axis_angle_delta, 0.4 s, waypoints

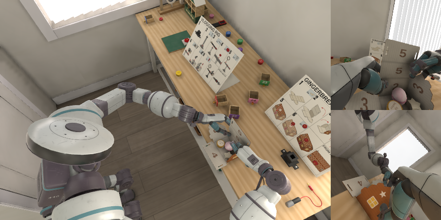R 791 -103 843, 14 56 -81, -35 80 49, 35, tips 23 20 139, 23 96 141, 9 54 93. L 796 6 814, 31 -72 -62, -93 -8 -36, 0, tips 23 -66 148, 30 -85 154, 6 -78 154. Base. Camera 392 -378 1915, 11 52 -85, 94 -34 -9

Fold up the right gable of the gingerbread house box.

right position: 0.0 0.0 -0.1; gripper: 2.4; thumb: 0.1 0.6 -0.6; index: 0.2 -0.7 -0.6; middle: 0.0 0.0 0.0
left position: 0.0 -0.1 -0.1; rotation: 0.46 0.88 -0.13 0.3; thumb: 0.0 0.1 0.0; index: 0.0 -0.1 0.0; middle: 0.0 -0.1 0.0
base: 0.0 0.0 0.0
